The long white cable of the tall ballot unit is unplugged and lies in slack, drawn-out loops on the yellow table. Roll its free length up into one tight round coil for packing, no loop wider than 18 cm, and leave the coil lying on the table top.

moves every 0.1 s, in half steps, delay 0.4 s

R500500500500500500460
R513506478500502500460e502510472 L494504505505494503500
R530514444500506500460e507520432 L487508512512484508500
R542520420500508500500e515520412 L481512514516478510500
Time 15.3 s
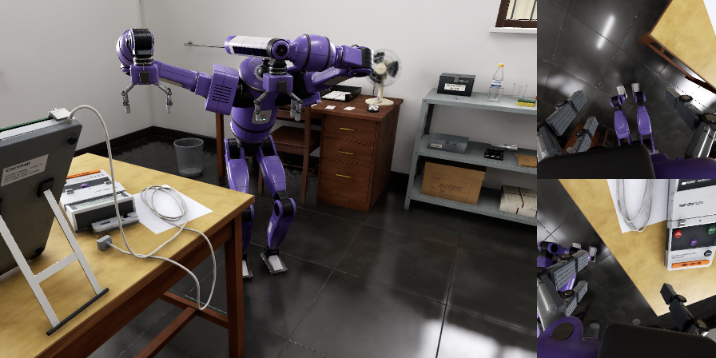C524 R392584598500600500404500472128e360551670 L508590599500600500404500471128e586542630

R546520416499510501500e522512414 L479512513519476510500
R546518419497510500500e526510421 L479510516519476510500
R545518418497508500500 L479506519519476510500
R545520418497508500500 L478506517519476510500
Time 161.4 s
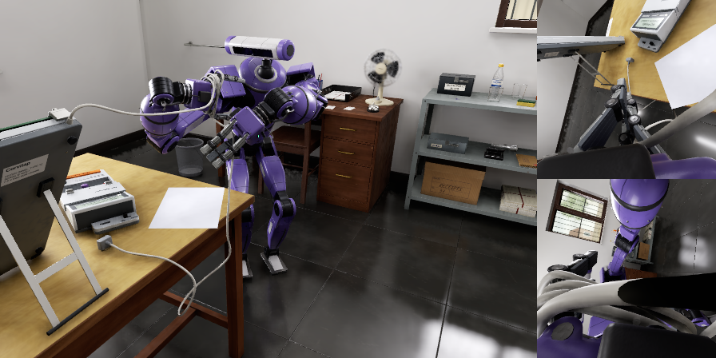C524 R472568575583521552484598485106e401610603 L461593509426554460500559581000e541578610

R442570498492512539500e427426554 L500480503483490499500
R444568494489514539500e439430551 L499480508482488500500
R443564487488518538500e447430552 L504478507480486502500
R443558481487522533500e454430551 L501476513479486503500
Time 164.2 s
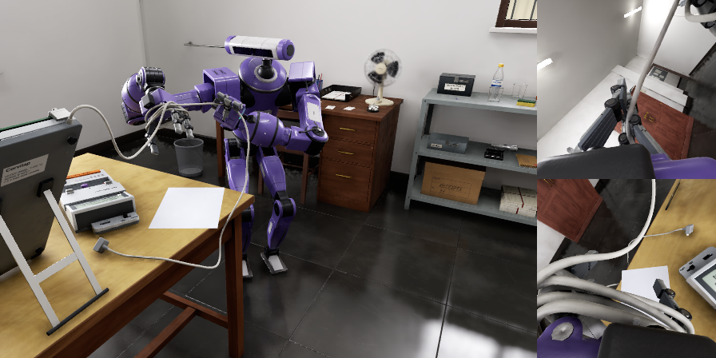C524 R426589531535563431418557511105e367593636 L471562546509453412452575455000e544615617

R542420479477500467500 L524524494516496512500
R546418483478496466500 L523528490522500513500
R549418489480492465500 L519528486525504510500
R551420495481488466500 L517530483528506510500
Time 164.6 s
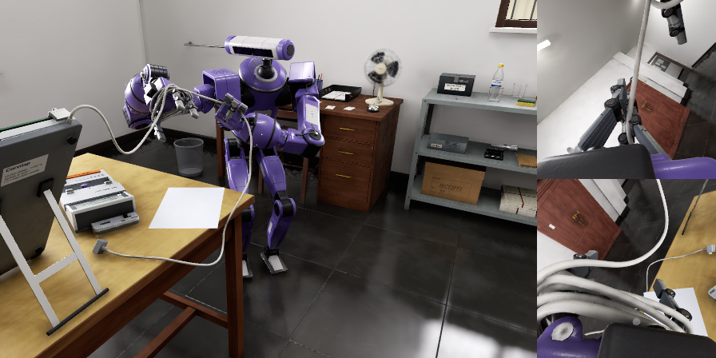C524 R433575525540543419430571503106e369596633 L475564549520455413449571452000e541619618

R552422499481484466500 L515534481531508510500e505508503
R552424502482482468500 L510534481533514511500
R553426506483480469500 L506534479534518508500
R554432513486478472500 L501534480532520506500
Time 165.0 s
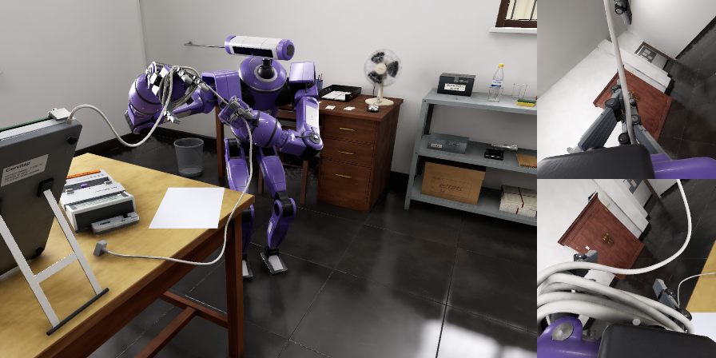C524 R444556522550515415451586487105e373599628 L481570547524473407442573464000e540622620

R551442516489476475500 L498532480532520506500
R548446519490474477500 L494532481531524505500
R547450520491472478500 L491532481530526503500
R548452524493470480500 L490532480528528502500
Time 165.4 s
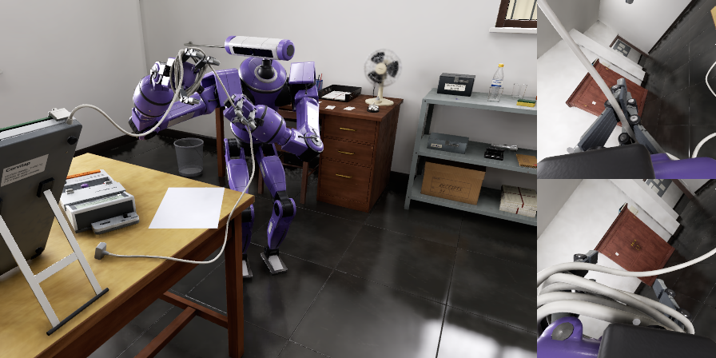C524 R456541523561492421474592470105e379603620 L483577542516499401433574488000e541624621

R544456528494470481500 L487530477527530500500
R542462532497468484500 L487530474524530500500
R539464532498468486500 L489530475521530500500
R524474521501478492500 L494522484513520499500
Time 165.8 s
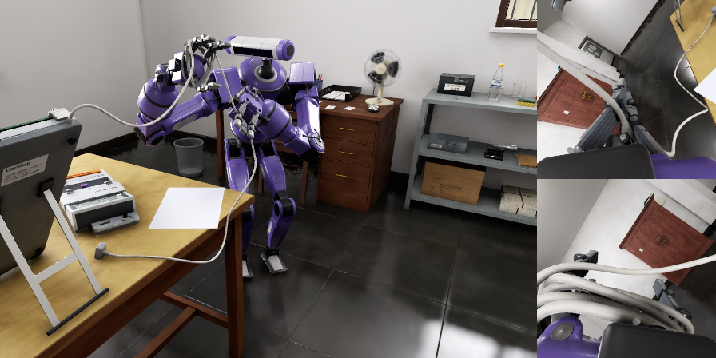C524 R466531526572475435495592460105e386607614 L481583538499522402431570516000e542624621

L499512493
hold
R500500503 L499500501
hold
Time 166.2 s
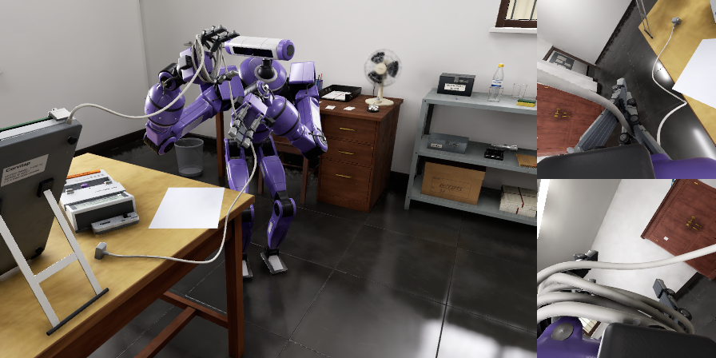C524 R475524533580463453515589457106e397613607 L479588533480539410436564542000e545621620

hold
hold
R515494516500484497500 L494508487507514499500
R532488533498468494500 L489516472514528498500
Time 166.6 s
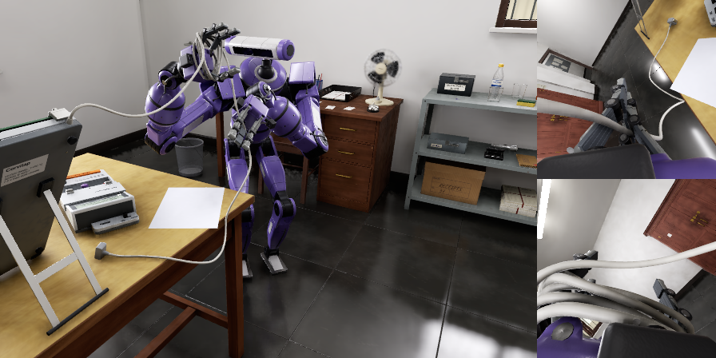C524 R475524533581464454516589458106e398612606 L479589533478539410437564543000e546621620

R537492539499462496500 L489516464514532498500
R533498543499462499500 L486514467513534499500
R525504547500462500500 L483508469511534501500
R523512547501462504500 L486508469507532502500
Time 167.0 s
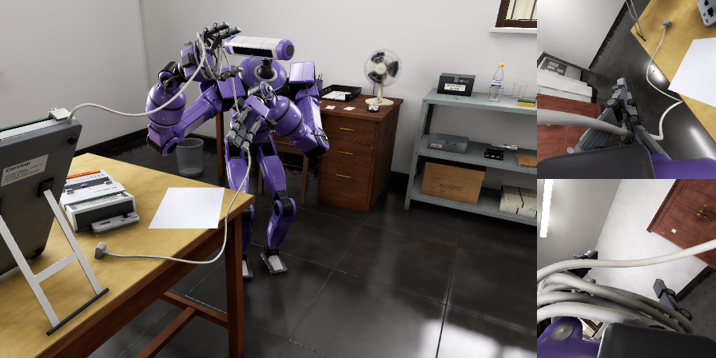C524 R477523536584462461521589459106e400613605 L478590531473542414441563550000e547621619

R518520545502464509500 L486506469504532502500
R514524546502464511500 L485504471504530502500
R509530546502464514500 L483500472504528502500
R503538546502466517500 L483500475503526503500
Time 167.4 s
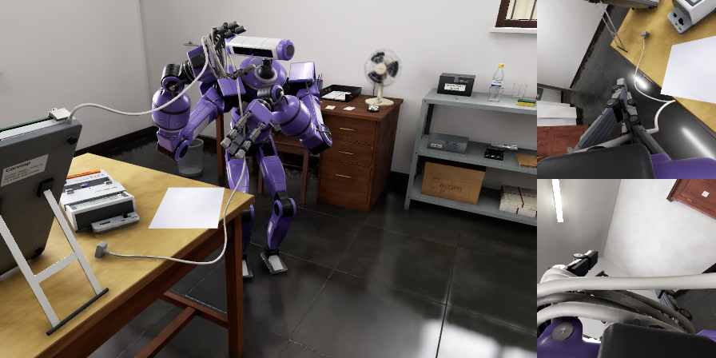C524 R484523545591461486533588466106e410616600 L474593524453550427456558568000e549615617

R499544544502468520500 L484500476500524503500
R494548545503470521500 L484498476499522501500
R490552543504470526500 L483498478500520500500
R485558540504472529500 L484496479500516500500
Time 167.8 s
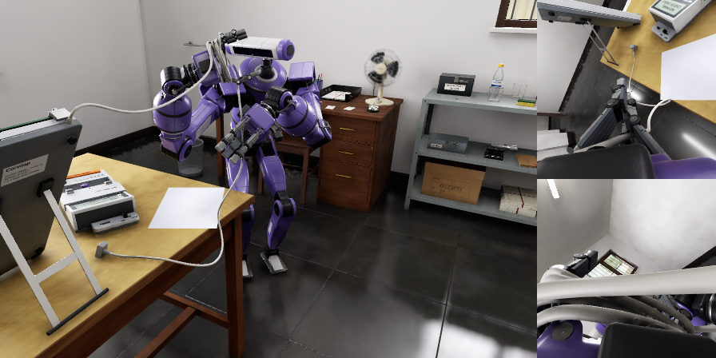C524 R486529555594468510533591476106e414616598 L471594517438552441471555578000e547608614

R479560537502476530500 L486494481499514501500
R475564535502480533500 L487494482497512500500
R471568534502482536500 L490494485499508499500
R467572532503484537500 L491492487499506499500
